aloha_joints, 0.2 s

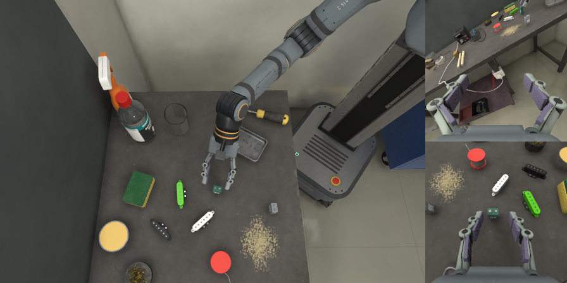R joints 14 21 86 40 -62 -29, 631 -276 856, 61 28 -74, 41 -91 -1, 54. L joints 12 40 73 104 -68 74, 577 314 917, 51 -76 -41, -85 -36 -39, 106. Torso joints 736. Camera 776 -169 1646, -27 -23 -94, -63 78 -1
[0.206, 0.700, 1.279, 1.808, -1.195, 1.283, 1.00, 0.245, 0.362, 1.500, 0.702, -1.082, -0.503, 0.51, 0.736]

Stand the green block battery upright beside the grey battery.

[0.204, 0.701, 1.281, 1.810, -1.195, 1.283, 1.00, 0.287, 0.306, 1.397, 0.664, -1.035, -0.556, 0.51, 0.736]
